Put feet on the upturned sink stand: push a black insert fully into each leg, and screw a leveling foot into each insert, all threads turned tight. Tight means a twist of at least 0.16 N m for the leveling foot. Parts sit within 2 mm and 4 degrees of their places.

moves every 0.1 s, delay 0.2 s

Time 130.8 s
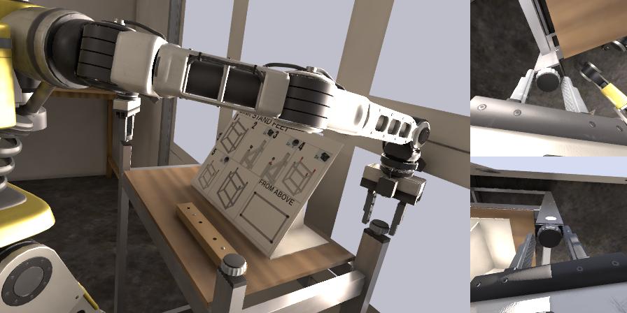C518 R590582401500600500572500430048e526517367 L419583505500600500492500400047e348515500

R500500500500476500500 L500500500500477500500
R500500500500456500500 L500501500500456500500
R500500500500446500500 L500501500500446500500
R500500500500444500500 L500500500500444500500e500499500
R500500500500444500500 L500499500500444500500
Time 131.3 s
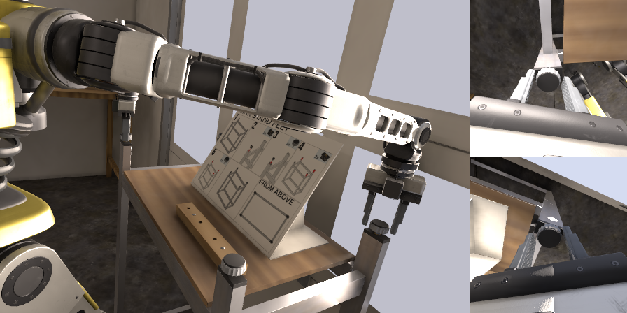C518 R590582401500600500594500466048e526517368 L419583506500600500534500406047e348516500

R500500500500444500500 L500500500500444500500
R500500500500444500500 L500501500500444500500
R500500500500444500500 L500500500500444500500
R500500500500444500500 L500500500500444500500
R500500500500444500500 L500500500500444500500e499500500
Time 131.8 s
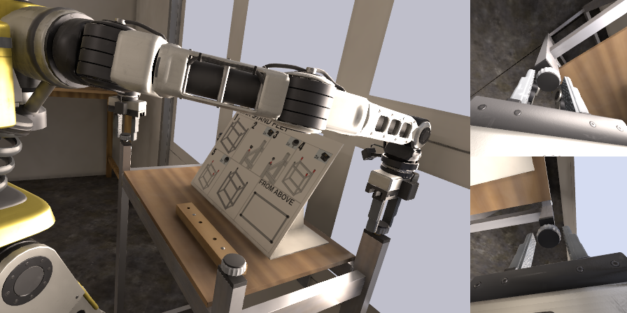C518 R590582401500600500577500564048e526517368 L419583506500600500598500481047e348517500

R500500500500444500500e500497499 L500500500500444500500
R500500500500444500500 L500500500500444500500
R500500500500444500500 L500500500500444500500
R500500500500448500500 L500500500500448500500
R500500500500467500500 L500500500500467500500
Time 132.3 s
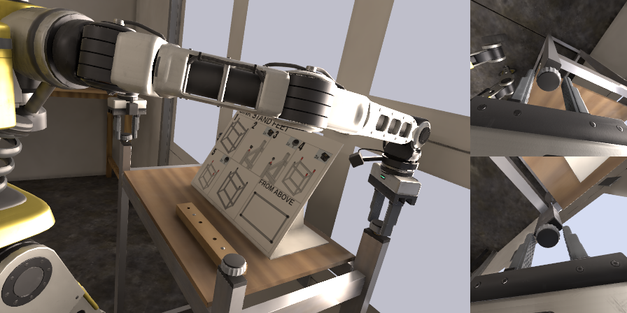C518 R590582401500600500484500599048e526516368 L419583506500600500566500575047e348518500

hold
L500500500500498500500
R500500500500500500483 L500500500500500500484
hold
R500500500
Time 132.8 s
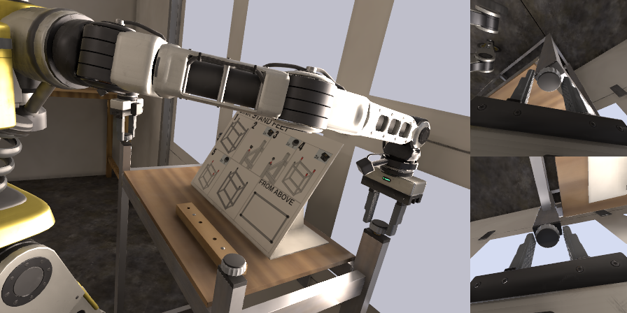C518 R589582401500600500448500585045e526517367 L419583506500600500532500595041e348519500

hold
R500500500500504500500 L500500500500504500500
R500500500500523500490 L500500500500523500490
R500500500500544500500 L500500500500544500500e500496500
R500500500500554500500 L500500500500554500500
R500500500500556500500 L500500500500556500500
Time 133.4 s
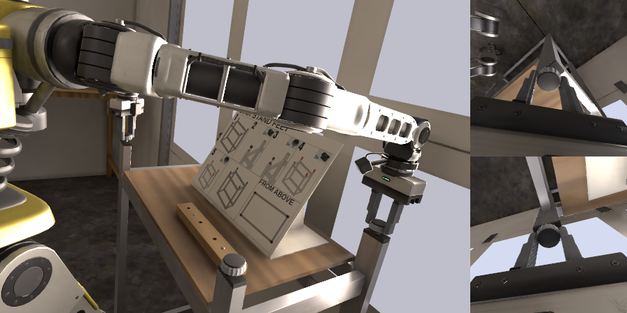C518 R590582401500600500460500591037e526517367 L419583506500600500545500589037e348519500

R500500500500556500500 L500500500500556500500
R499500500500556501500 L500500500501556500500
R499500500500556501500 L500500500501556500500
R499500500500556500500 L501500500500556500500
R499500500500556500500 L501500500500556500500e502495501
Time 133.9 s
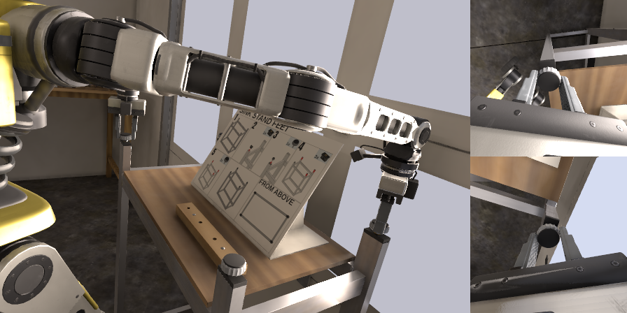C518 R590582401500600500557500582037e526516368 L419583506500600500600500509037e348517500

R499500500500556501500e500500501 L501500500500556499500
R499500500500556501500 L501500500500556499500
R499500500500556501500 L501500500500556499500
R498500501501556501500 L501500500500556499500
R498500501501552501510 L501500500499553499510
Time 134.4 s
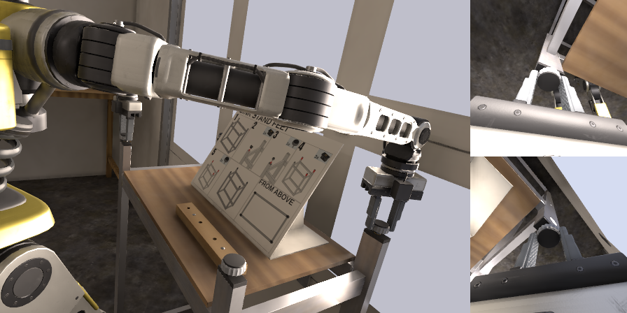C518 R590582401501600499599499483037e526516368 L419583506499600500550501413037e348515500

R498500501501533501500 L501500500499534499500
R499500501500513501500
hold
hold
hold
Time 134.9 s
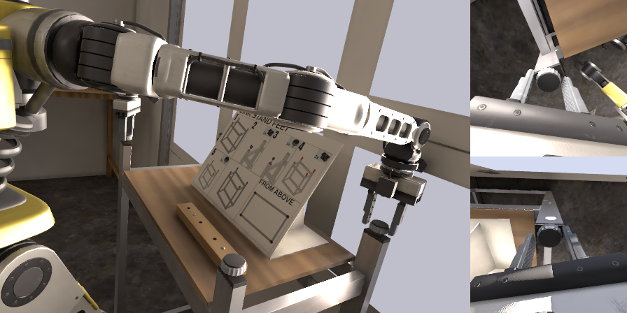C518 R589582401500600500571500430047e526516368 L419583506500600500491500400047e348516500

R500500500500476500500 L500500499500477500500
R500500500500453500500 L500500500500454500500
R500500500500445500500 L500500500500445501500
R500500500501445500500 L500501500500444501500
R500500500500444500500 L500501500500444500500e500499500
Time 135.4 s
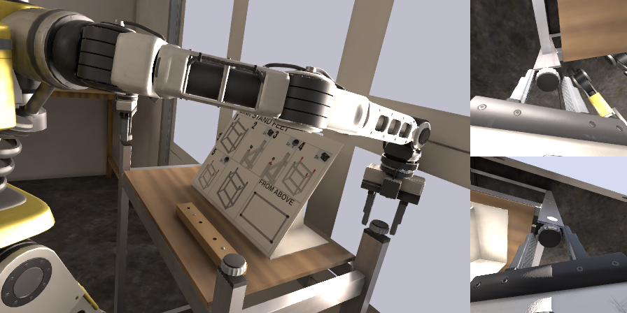C518 R589582401500600500590500457047e526517368 L419583506500600500524500403047e348516500

R500500500500444500500 L500500500500444500500
R500500500500444500500 L500499500500444500500
R501501499500444500500 L500500500500444500500
R501500500500444500500 L500500500501444500500
R500500500500444500500 L500500500500444500500
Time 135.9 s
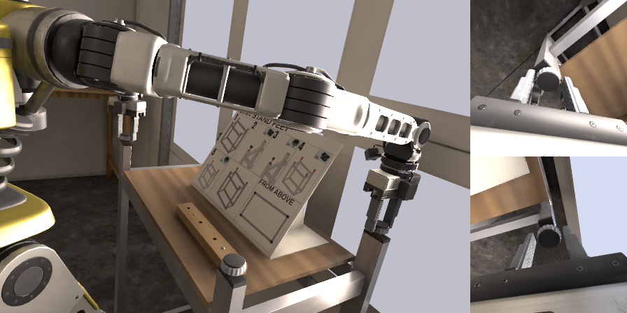C518 R589582401500600500584500555047e526517367 L419583506500600499596500471047e348517500

R500500500500444500500 L500500500500444500500
R500500500500444500500 L500500500500444500500e500499500
R500500500500444500500 L500500500500444500500
R500500500500448500500 L500500500500448500500
R500500500500467500500 L500501500500467500500
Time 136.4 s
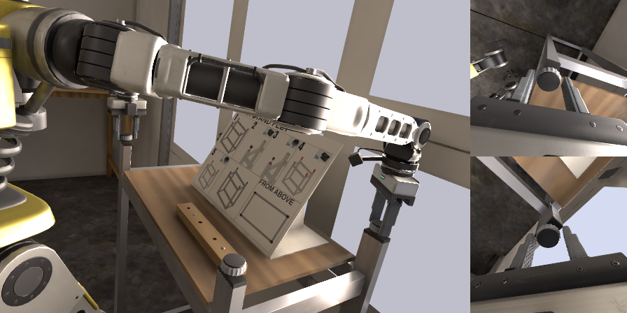C518 R590582401500600500495500600047e526517368 L419583506500600500574500568047e348518500

L500500500500488500500
R500500500500498500500
R500500500500500500484 L500500500500500500484
hold
hold
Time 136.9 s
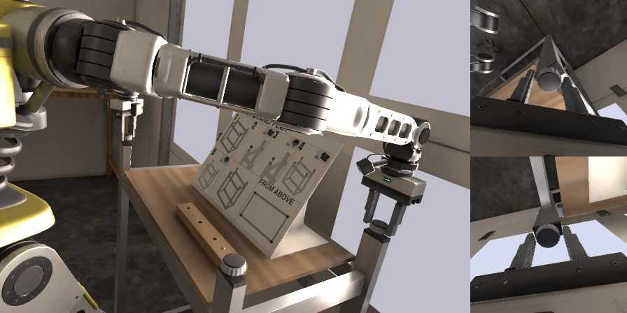C518 R590582401500600500448500585047e526517367 L419583506500600500532500595047e348518500

L500500500
R500500500500504500500 L500500500499504500500
R500500500500523500490 L500500500499523500500
R500500500500544500500 L500500500500544500490
R500500500500554500500 L500500500500554500500
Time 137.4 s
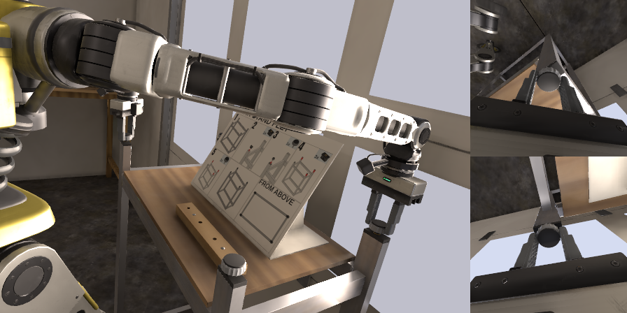C518 R590582401500600500449500586037e526517367 L419583506500600500534500594038e348518500

R500500500500555500500e500497501 L500500500500556500500e501495501
R500500500500556500500 L500500500501556500500
R499500500500556500500 L500500500501556500500
R499501500500556500500 L500500500500556500500
R499500500500556500500 L501500500500556500500
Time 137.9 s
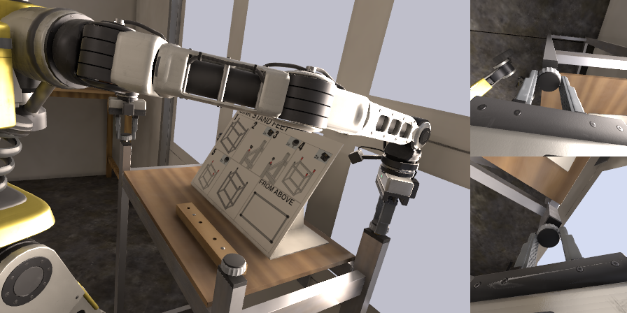C518 R590582401500600500548500588037e526516367 L419583506500600500598500519037e348517500

R499500500500556501500 L501500500500556499500
R499500500500556501500 L501500500500556499500
R499500501500556501500 L501500500500556499500
R499500501500556500500 L501500500500556500500e500496500
R499500501500556500500 L501500500500556500500
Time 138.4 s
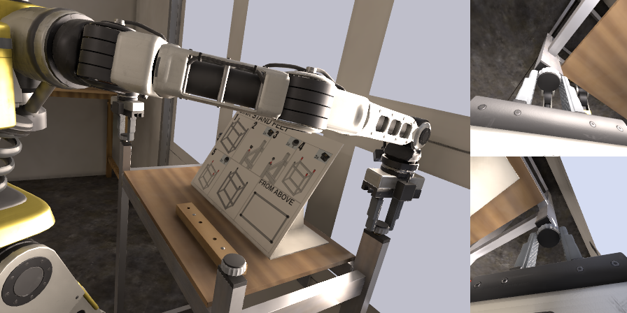C518 R590582401500600500599500514037e526517368 L419583506500600500574500433037e348517500

R499500501501552500510 L501500500499553499510
R499500501501533501500 L501500500499534499509
R499500500501513501500
hold
R500500499500496500500 L500500499500496500500
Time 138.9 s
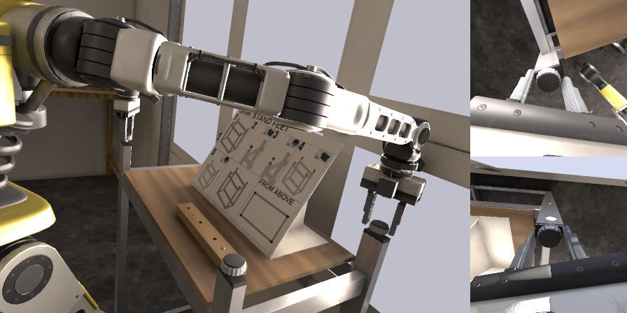C518 R590582401500600500573500431047e526516368 L419583506500600500493500400047e348516500

R500500500500476500500 L500500499500477500500
R500500500500456500500 L500500500500456500500
R501500500500446500500 L500500501500446500500e499500500
R501500500500444500500 L500500500500444500500
R500500500500444500500 L500500500500444500500
